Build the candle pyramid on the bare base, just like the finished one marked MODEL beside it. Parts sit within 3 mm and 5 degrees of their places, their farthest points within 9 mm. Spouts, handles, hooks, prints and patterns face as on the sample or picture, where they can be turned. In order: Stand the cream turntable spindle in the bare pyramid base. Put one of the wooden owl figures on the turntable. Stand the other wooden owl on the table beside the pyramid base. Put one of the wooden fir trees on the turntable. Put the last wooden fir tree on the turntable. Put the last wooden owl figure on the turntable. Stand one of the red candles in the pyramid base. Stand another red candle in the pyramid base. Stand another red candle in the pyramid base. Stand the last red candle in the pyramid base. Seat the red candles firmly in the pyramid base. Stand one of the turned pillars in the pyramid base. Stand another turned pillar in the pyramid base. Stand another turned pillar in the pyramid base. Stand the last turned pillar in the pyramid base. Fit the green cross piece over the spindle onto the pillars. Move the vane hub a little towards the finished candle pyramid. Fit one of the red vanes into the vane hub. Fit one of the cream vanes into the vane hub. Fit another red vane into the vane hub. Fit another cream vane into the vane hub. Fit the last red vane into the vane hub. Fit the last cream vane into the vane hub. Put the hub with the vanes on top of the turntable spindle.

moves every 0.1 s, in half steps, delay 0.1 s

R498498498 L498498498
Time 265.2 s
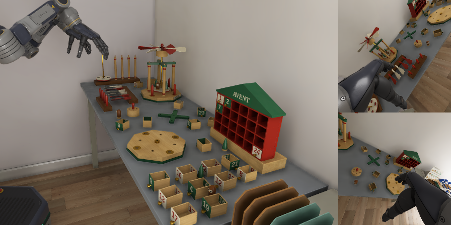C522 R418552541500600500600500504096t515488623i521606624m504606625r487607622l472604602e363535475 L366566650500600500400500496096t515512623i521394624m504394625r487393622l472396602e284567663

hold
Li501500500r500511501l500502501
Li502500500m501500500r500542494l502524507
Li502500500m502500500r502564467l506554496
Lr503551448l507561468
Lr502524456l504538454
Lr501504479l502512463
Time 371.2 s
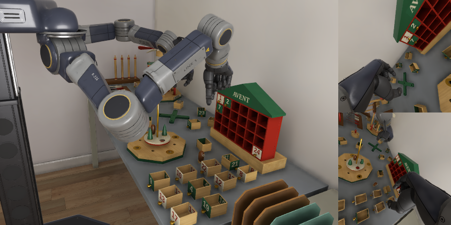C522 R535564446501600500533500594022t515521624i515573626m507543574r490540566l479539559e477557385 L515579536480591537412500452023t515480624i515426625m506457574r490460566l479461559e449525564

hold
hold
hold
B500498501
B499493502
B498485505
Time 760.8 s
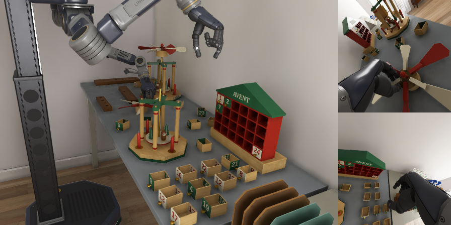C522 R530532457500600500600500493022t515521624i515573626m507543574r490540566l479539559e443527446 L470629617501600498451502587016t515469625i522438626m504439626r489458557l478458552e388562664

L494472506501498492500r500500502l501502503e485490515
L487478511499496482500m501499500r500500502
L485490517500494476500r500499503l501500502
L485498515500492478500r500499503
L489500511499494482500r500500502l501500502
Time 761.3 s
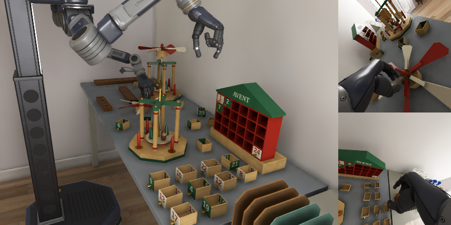C522 R530532457500600500600500493022t515521624i515573626m507543574r490540566l479539559e443527446 L469625620515599499449509586017t515469625i523438626m506437626r490458562l479461556e379562666

Lr500500502l500500502
hold
L498498500500500500500r500500502l500500502
Lr500501501
hold
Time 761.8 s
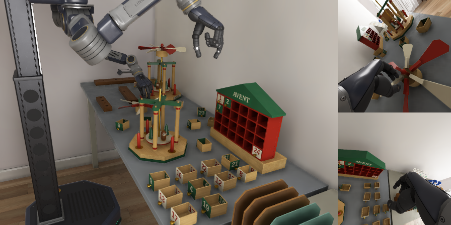C522 R531532457500600500600500493022t515521624i515573626m507543574r490540566l479539559e443527446 L468625621521598499448512585017t515469625i523438626m506437626r490458565l478461559e373565665

L498502502r500501501
L498512502
L498520500
L498522502498500498500
L498524504i501499500
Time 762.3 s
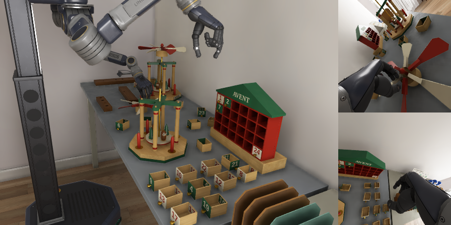C522 R530532457500600500600500493022t515521624i515573626m507543574r490540566l479539559e443527446 L468627620521598499448513584016t515469625i523439625m506437626r490459566l478461559e373566664

L496524506
Li501497501
Li501497501
Li501496501
L496520506
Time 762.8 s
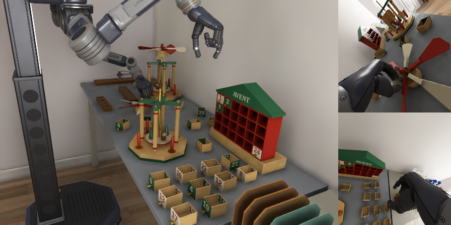C522 R530532457500600500600500493022t515521624i515573626m507543574r490540566l479539559e443527447 L468627620523597497448515584016t515469625i523439624m506437626r490459566l478461559e372567663

L496504504
L496488502i502496502e505484512
L496478498
L496472500502500500500i500500501
L496480500i499502500
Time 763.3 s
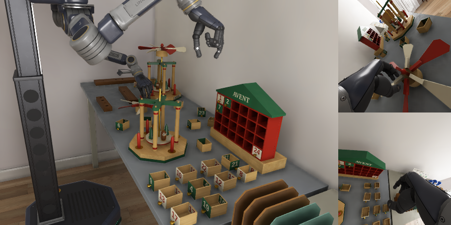C522 R531532457500600500600500493022t515521624i515573626m507543574r490540566l479539559e443527447 L468625621521598498448513584018t515469625i525435626m506437626r490459566l478461559e373565665

hold
Li499502499
hold
L498496502t500503500i500497500m500497500
L498476502t500508500i500492500m500492500
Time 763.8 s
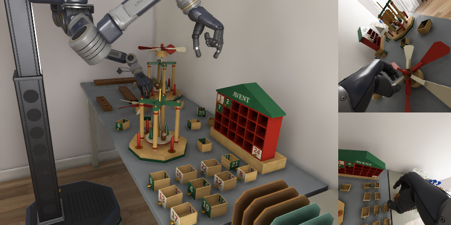C522 R530532457500600500600500493022t515521624i515573626m507543574r490540566l479539559e443527446 L468623621521598499448512584017t515469625i523438625m506437626r490459566l478461559e373564666

L496454498500500502500
L491444487501500510500
L484450475500500520500
L482480469500498526500e543468515
L482514469502498526500
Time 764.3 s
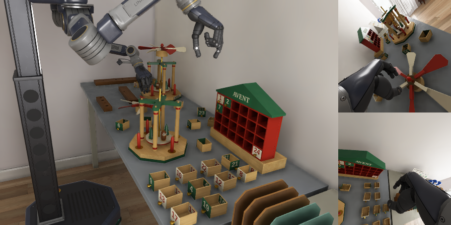C522 R530532457500600500600500493022t515521624i515573626m507543574r490540566l479539559e443527446 L466612617511599499447507584032t515477625i524430625m506429626r490459566l478461559e376558670

L488532479501500516500
L493534491500500506500
L494520500
L496506500
L498500502500500500500
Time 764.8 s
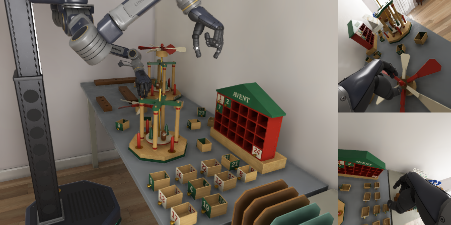C522 R530532457500600500600500493022t515521624i515573626m507543574r490540566l479539559e443527446 L463618613500600500446500584032t515477625i524430625m506429626r490459566l478461559e382558669

hold
L498502502t500497500i500503500m500503500
L498516500t500493499i500502500m500503499
L498530500t500497500i500503500m500503500
L498534500
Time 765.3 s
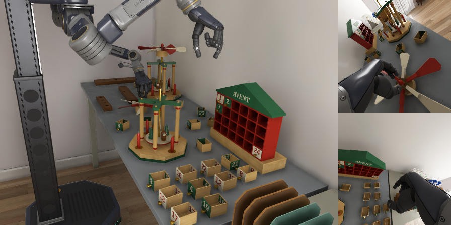C522 R530532457500600500600500493022t515521624i515573626m507543574r490540566l479539559e443527446 L463621613500600500446500584026t515473624i524432625m506432625r490459566l478461559e382558668

L498530500t500497500i500504500m500504500
L496518500t500495500i500505500m500505500
L496508500i500505500m500506500
Lt500496500i500505500m500505500
Lt500495500i500505500m500506500
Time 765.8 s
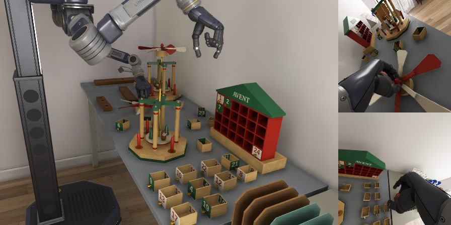C522 R530532457500600500600500493022t515521624i515573626m507543574r490540566l479539559e443527446 L463626613500600500446500584016t515469625i524438626m506438626r490459566l478461559e382561666

Lt500500499i500505500m500506500
Lt500499500i500502500m500501500
Lt500494498i499502499m500502498
Lt501487496i499503498m500503497r500500497l501499498
Lt501485495i499505498m500505497
Lt501487496i499506498r500500497l501500497
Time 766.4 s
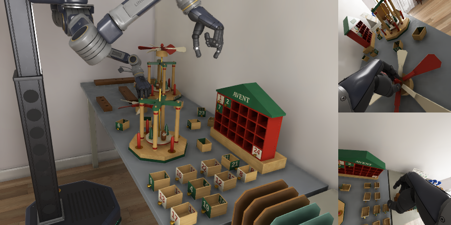C522 R530532457500600500600500493022t515521624i515573626m507543574r490540566l479539559e443527446 L463626613500600500446500584011t515467624i523441625m506441625r490459565l479461559e382562666

Li499507498r500500497l501500498
Lm500506498l500500498
Lr500500497l500500498
L498498500
Lr500499497l500499498
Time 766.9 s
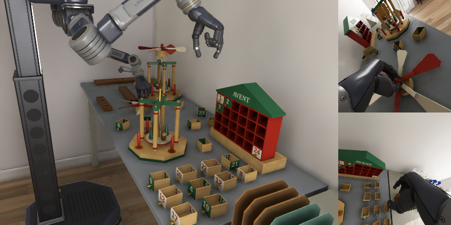C522 R530532457500600500600500493022t515521624i515573626m507543574r490540566l479539559e443527446 L463626613500600500446500584010t515466624i524441625m506442625r490460560l479460555e382562666

hold
Lr500499497l500499498
hold
L498490502e506490506
L496474502r500499499l500499499
L498466500
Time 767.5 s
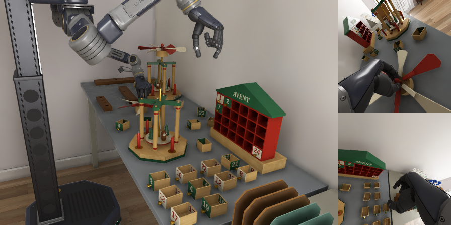C522 R530532457500600500600500493022t515521624i515573626m507543574r490540566l479539559e443527446 L463626613500600500446500584010t515466624i524441625m506442625r490459557l478459552e382561667

L498466500
L498474500
hold
hold
hold
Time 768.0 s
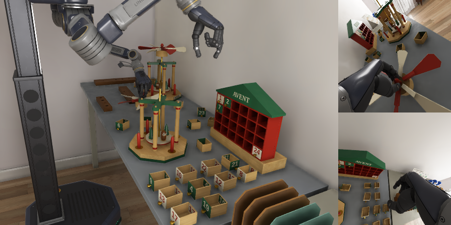C522 R530532457500600500600500493022t515521624i515573626m507543574r490540566l479539559e443527446 L463619613500600500446500584010t515466624i524441625m506442625r490458556l478458551e382558669

hold
L498472496
L501444488
L501420482500498500500e519464517
L504406478500496500500e525456520
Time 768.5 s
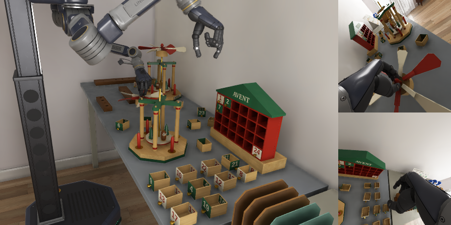C522 R530532457500600500600500493022t515521624i515573626m507543574r490540566l479539559e443527446 L464615612500600500446500584010t515466624i524441625m506442625r490458556l478458551e383556670

L504398476500496500500e529454516
L504396476498496500500e531454512
L504396478498496500500e533452511
L504398478e535448509
L504398476500498500500
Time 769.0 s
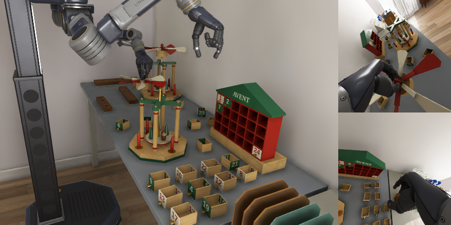C522 R530532457500600500600500493022t515521624i515573626m507543574r490540566l479539559e443527446 L466586605500600499442501582010t515466624i524441625m506442625r490458556l478458551e391543674

L504398476500496500500
L506400470500494500500
L509406459500494500500e551440488
L515422441500490500500e558438480
L518442423498488500500e565446467
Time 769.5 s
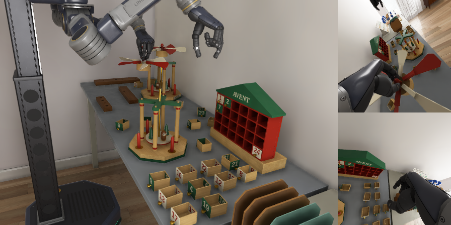C522 R530532457500600500600500493022t515521624i515573626m507543574r490540566l479539559e443527446 L468559597500600500439500579010t515466624i524441625m506442625r490458556l478458551e403528673

L521464409498486498500
L523482404500484498500
L526494402500484498500
L526498402498484498500e566474427
L524498402498486498500e560472420
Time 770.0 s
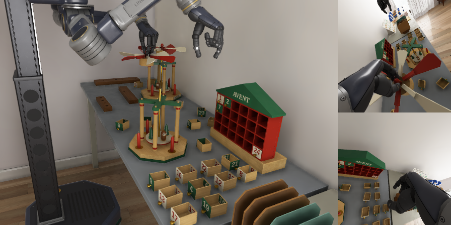C522 R531532457500600500600500493022t515521624i515573626m507543574r490540566l479539559e443527446 L475550572501600500429501571010t515466624i524441625m506442625r490458556l478458551e422516659

L524498402498486498500t502489497m499506497r500499499e555476416
L524498402498484498500
L524498402500484498500
L524500402500484498500e536486398
L524502402498484498500e528488394
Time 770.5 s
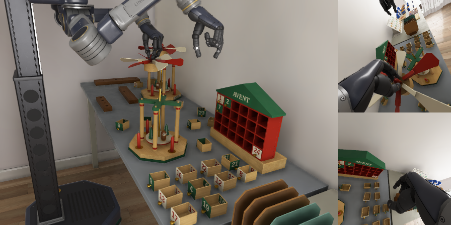C522 R530532457500600500600500493022t515521624i515573626m507543574r490540566l479539559e443527446 L483550544501600499420502560009t516466624i524441625m505442625r490457556l478458551e437511635

L524506402498484498500e521494389
L523514404500486498500e513504387
L523520408500486498500e502506392
L521526415498486498500
L515522435498490498500
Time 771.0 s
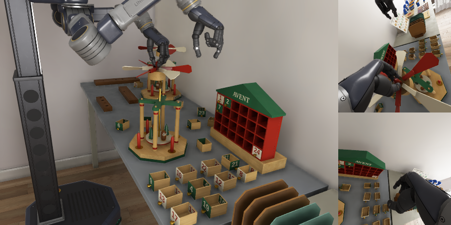C522 R530532457500600500600500493022t515521624i515573626m507543574r490540566l479539559e443527446 L490553516502600500412502547009t516466624i524441625m505442625r490457556l478458551e442509605

L509518459500492498500t500489496m501504498
L503510482
hold
L498498504
hold
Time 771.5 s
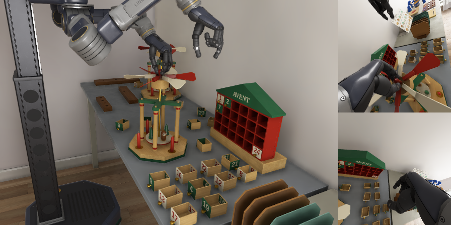C522 R530532457500600500600500493022t515521624i515573626m507543574r490540566l479539559e443527446 L493558506503600499409503542009t516466624i524441625m506442625r490457556l478458551e440511592

hold
hold
hold
hold
hold
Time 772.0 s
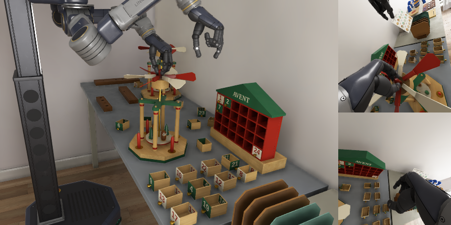C522 R530532457500600500600500493022t515521624i515573626m507543574r490540566l479539559e443527446 L493558506503600499409503542009t516466624i524441625m507442625r490457556l478458551e440512592

hold
L498500506498502500500
L499504508496504500500
L500506506
L498506502
L496508500
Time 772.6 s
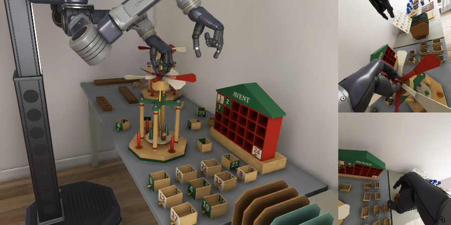C522 R531532457500600500600500493022t515521624i515573626m507543574r490540566l479539559e443527446 L493559507503600497410504544009t516466624i524441625m507442625r490457556l478458551e440513594

L496508502
L496506502
L496504502500502500500
L496504502
hold
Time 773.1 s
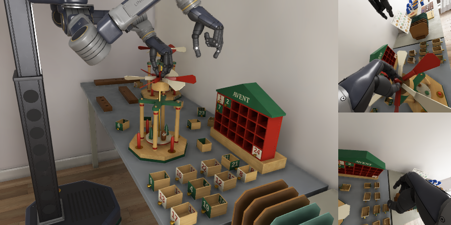C522 R530532457500600500600500493022t515521624i515573626m507543574r490540566l479539559e443527446 L493560506503600497410504544009t516466624i524441625m507442625r490457556l478458551e440513594

Lt500490497i498508497
L496498502
L496492502
L496492502
hold
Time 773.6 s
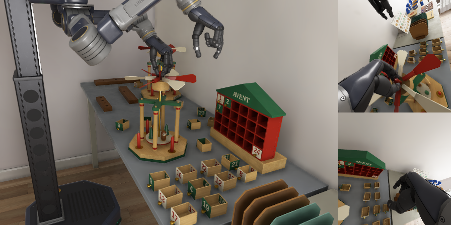C522 R530532457500600500600500493022t515521624i515573626m507543574r490540566l479539559e443527446 L493559507503600498410504544009t515466624i524441625m507442625r490457556l478458551e440513594

L496496502
hold
hold
hold
L496498502502498500500
L496498502502496498500
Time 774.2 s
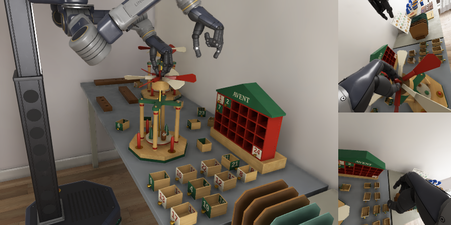C522 R530532457500600500600500493022t515521624i515573626m507543574r490540566l479539559e443527446 L493559507503600498410504544009t515466624i524441625m507442625r490457556l478458551e440513594

L496498500
L494500500500498500500
L496504502
L498508502
hold
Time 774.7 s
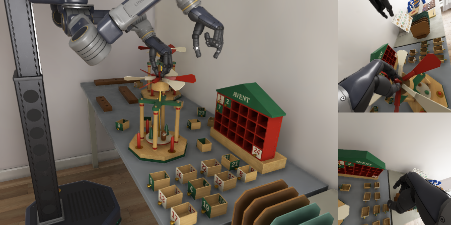C522 R530532457500600500600500493022t515521624i515573626m507543574r490540566l479539559e443527446 L493560506503600499409503542009t515466624i524441625m507442625r490457556l478458551e440513593

L496500502
hold
hold
hold
hold
hold
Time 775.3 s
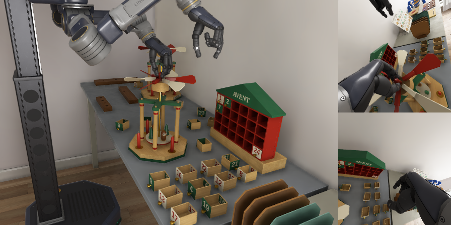C522 R530532457500600500600500493022t515521624i515573626m507543574r490540566l479539559e443527446 L493561506503600499409503542009t515466624i524441625m507442625r490457556l478458551e440514593

L496498504
hold
hold
hold
L496508500e498496496
L494518500502500498500e499500492
